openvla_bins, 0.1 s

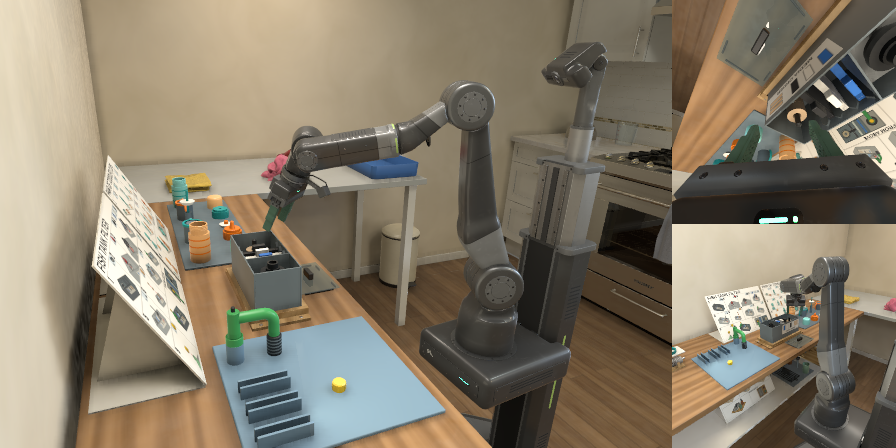R -156 -8 1217, -40 80 45, -37 30 -88, 70. Base. Camera 573, 3 -94 -34

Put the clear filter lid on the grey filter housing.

134 129 129 128 114 123 163 128 128 128
